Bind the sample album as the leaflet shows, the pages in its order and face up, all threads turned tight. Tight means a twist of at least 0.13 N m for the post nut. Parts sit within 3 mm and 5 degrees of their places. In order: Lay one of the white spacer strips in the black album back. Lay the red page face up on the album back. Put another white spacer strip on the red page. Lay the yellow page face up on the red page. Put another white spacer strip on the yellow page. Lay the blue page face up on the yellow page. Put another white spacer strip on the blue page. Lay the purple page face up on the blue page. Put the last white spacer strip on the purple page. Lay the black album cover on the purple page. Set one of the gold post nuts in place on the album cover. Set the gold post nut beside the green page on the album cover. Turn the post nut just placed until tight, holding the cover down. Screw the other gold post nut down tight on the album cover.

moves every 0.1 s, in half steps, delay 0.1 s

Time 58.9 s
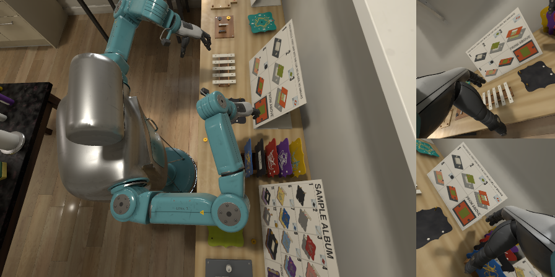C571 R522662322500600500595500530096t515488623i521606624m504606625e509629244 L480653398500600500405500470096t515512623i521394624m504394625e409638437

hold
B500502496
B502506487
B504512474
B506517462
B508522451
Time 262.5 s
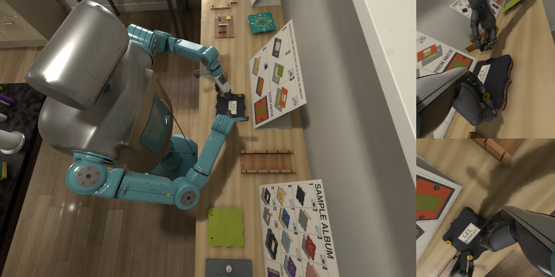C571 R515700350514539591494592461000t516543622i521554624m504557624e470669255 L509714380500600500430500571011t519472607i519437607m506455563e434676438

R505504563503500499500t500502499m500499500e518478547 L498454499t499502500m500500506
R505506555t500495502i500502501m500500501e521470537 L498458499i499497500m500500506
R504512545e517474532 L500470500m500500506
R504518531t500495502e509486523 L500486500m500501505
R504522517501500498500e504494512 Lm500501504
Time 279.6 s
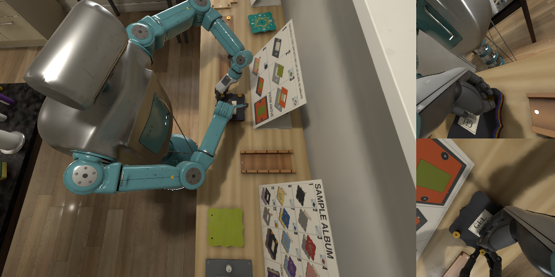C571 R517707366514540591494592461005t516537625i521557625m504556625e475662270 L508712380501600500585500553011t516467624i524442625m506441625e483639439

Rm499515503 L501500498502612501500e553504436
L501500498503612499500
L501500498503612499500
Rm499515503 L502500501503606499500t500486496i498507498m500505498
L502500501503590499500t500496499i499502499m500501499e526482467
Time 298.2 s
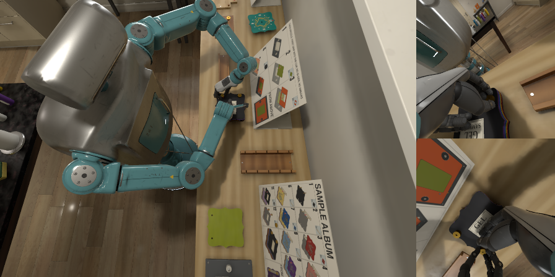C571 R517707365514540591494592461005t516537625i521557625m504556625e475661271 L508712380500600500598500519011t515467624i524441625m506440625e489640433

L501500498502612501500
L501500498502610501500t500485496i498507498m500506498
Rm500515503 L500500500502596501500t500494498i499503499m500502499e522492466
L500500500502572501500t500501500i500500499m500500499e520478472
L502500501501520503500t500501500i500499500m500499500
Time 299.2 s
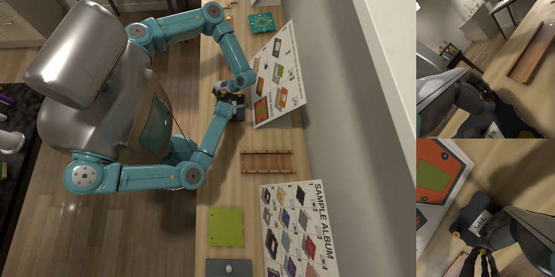C571 R517707366514539591494592461005t516537625i521557625m504557626e475661270 L508711380500600501597500477018t516470625i525437625m506437625e497638423

L503502502500390500500i500499500
L503500502499390502500m500499500
L502502501498392499500m501499500
Rm499515503 L501502503498392499500i499499500
L501502503498390499500e428474561
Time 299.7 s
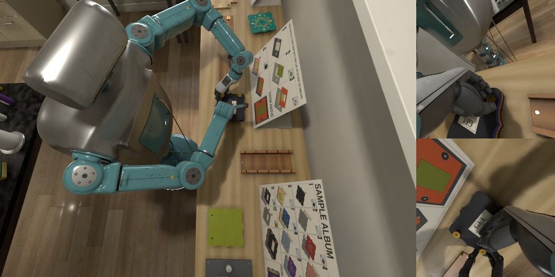C571 R517707366514540591494592461005t516537625i521557625m504557625e475661270 L508712380500600502572499570020t515471625i525436625m506436625e484639438

L502502501498390499500
L502500501498398499500
L502502501498404499500
L500502500499414497500
L498500499498428499500
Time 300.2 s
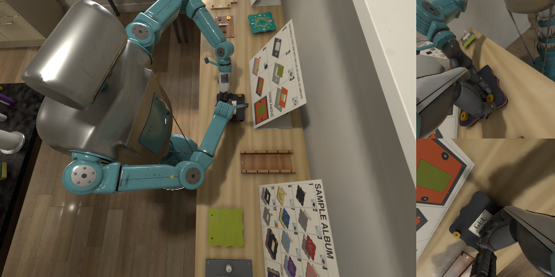C571 R517707365514539591494592461005t516537625i521557625m504557625e475661271 L508712380500600502486498599020t515471625i524435625m507436625e467632451

Rm500515502 L500500500498438499500
L500502500498442499500t500498500i500501500m500501501
L501502498498442499500t500494500i500505500m500504501
Rt499500500 L503502499500440500500
Rm500516503 L504500500498454499500t500497500i500505500m500506500
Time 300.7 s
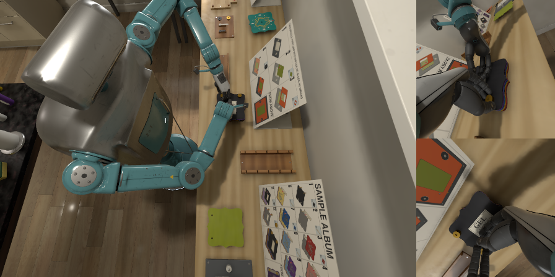C571 R517707366514540591494592461004t516537625i521557625m504556624e475661271 L508712380500600501435499576016t515469625i524438625m507438626e460630454

L504500500498478499500t500500499i500505500m500501499
Rm499516504 Li500505500
L504502500t501492498i500502499m499505498
Lt501485496i499503498m499508497
Lm500507498
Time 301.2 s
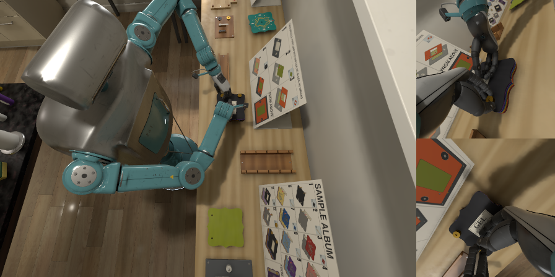C571 R517707366514540591494592461005t515537625i521557625m504557626e475661271 L508711380500600501424500565013t515469625i524442626m506439625e460631454

Lt501484496i499505498
L502502501500514500500t501483495i499506498m500507497
L502502501502538501500t501482495i499507498m499508497
L503502502501554503500t501480493i498508497m499510496
Rm500514502 L504502500499560502500
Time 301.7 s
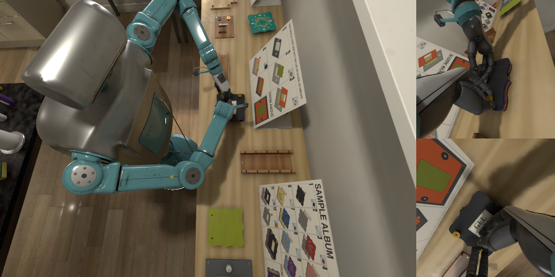C571 R517707366514540591494592461005t515537625i521557625m504558626e475661271 L508711380500600502437499578011t515467625i524441625m506439626e460631454

L504502500500560500500
L504502500500560500500
L504502500500570500500
Rm499515502 L504502500499582502500e545512479
L504502498499594502500
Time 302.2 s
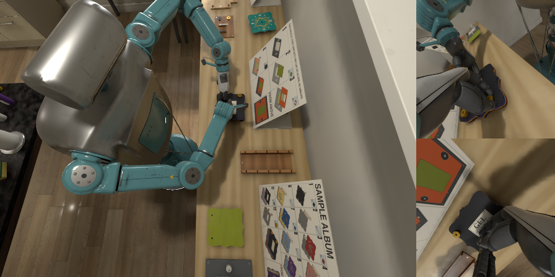C571 R516707366514540591494592461005t515537625i521557625m504557625e475661271 L508711380500600501490499600011t516467624i524441625m506440626e464632452

L504502498500604500500
L504502498500608500500
L503502499501610503500e576518440
Rm499516503 L503502499502612501500
L503502499502612501500
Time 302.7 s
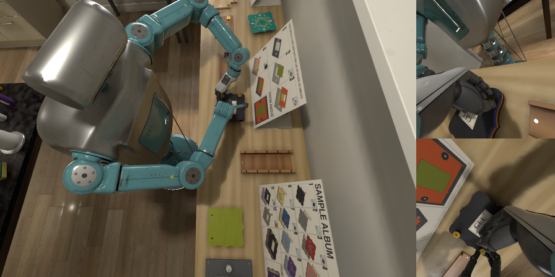C571 R517707366514540591494592461004t515537625i521557625m504556625e475661270 L508711380500600500575500566011t516467625i524441625m506440626e481637441

L501502498502612501500
Rm499516504 L501502498502612501500t499481493m500509496e553504436
L501502498503612499500
L501500498503612499500
L503500499503604499500t499488496i499506498m500505498e528496456
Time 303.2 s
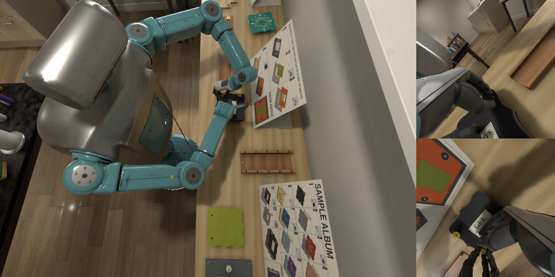C571 R517707365514540591494592461005t515537625i521557625m504558626e475661270 L508711380500600499596499472011t517467625i524441625m507440626e495639426

L503502499503588499500t500498500i500501500m500501500
Rm500515502 L503502499503554499500t500501500i500499500m499500500
L502502501503500499500t500502500i500499500m500499500
Rm500514502 L502502501500448500500t499502499i499499499m500498499
L502502501500414500500t499502500i500498500
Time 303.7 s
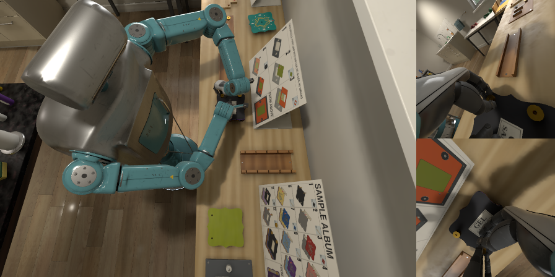C571 R517707366514539591494592461005t515537625i521557625m504557625e475661271 L508711380500600500576500435016t517469625i524438626m506438626e499638420

L503502502500396500500t500503500i500497500m500497500e476500537
L503502502500390500500i500497500
L503502502500390500500i500499500
L503502502500390500500t499500500m500499500
L503502502500392500500e445488564
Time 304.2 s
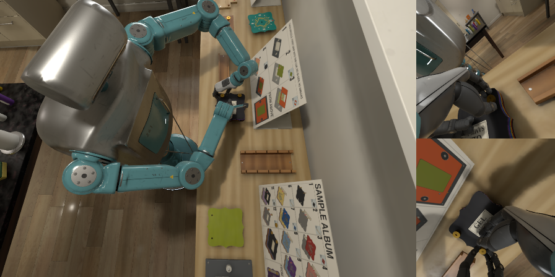C571 R517707366514539591494592461005t515537625i521557625m504557625e475661271 L508711380500600501597500525022t517472625i524435625m507435626e492639430

Rm499515502 L501502503498392499500
L502502501498390499500
L501502503498390499500
L501502503498394499500
L502502501500400500500
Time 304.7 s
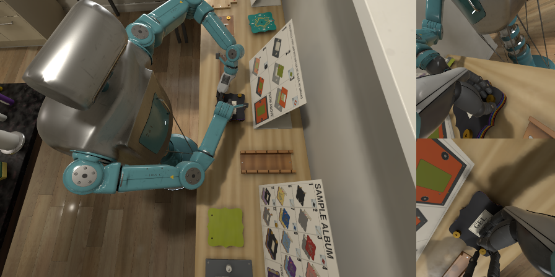C571 R517707366514540591494592461004t515537625i521557625m504556625e475661270 L508712380500600501531499595021t516472625i524436625m507435626e475636446

Rm499516503 L502502501500406500500
L500502500499420497500
Rm499516504 L498500499499434497500
L500500500498440499500
L502502501497440501500t499495500i500504500m500505500
